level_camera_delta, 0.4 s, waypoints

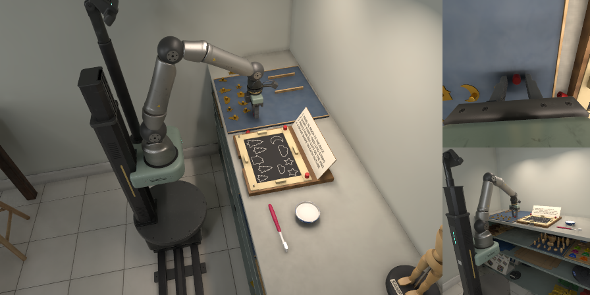R 79 983 1192, 0 100 0, 17 0 -99, 36. Base. Camera 1010, -6 71 70, 100 8 0

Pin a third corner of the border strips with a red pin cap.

R500500500500501500464 B500500500
